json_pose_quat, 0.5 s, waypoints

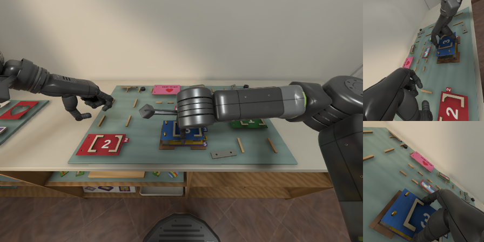R 467 -3 63, 0 2 -100, 100 1 0, 87, tips 14 -6 125, 23 97 127, 6 95 125, -10 43 56, -22 42 51. L 457 263 146, 0 0 -100, -64 77 0, 18, tips 17 -24 106, 17 -70 107, 7 -43 74, -9 -40 66, -21 -39 60. Base. Head 0 36. Camera 190 2 419, 66 0 -75, 0 -100 0
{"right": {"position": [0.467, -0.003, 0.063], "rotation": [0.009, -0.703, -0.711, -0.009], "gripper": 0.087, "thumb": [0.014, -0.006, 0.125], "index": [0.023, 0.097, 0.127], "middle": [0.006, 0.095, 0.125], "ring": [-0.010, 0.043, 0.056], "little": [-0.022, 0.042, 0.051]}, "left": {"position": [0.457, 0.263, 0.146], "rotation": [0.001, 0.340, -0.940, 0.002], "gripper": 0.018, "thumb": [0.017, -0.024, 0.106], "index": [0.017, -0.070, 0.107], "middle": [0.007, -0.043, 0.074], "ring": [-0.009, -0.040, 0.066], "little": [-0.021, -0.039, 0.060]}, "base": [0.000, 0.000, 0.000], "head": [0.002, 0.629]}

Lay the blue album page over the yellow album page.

{"right": {"position": [0.467, -0.003, 0.041], "gripper": 0.072, "thumb": [0.015, 0.003, 0.127], "index": [0.023, 0.096, 0.127], "middle": [0.006, 0.089, 0.125], "ring": [-0.011, 0.043, 0.056], "little": [-0.021, 0.041, 0.052]}, "left": {"gripper": 0.017, "thumb": [0.016, -0.024, 0.106], "little": [-0.021, -0.039, 0.059]}}
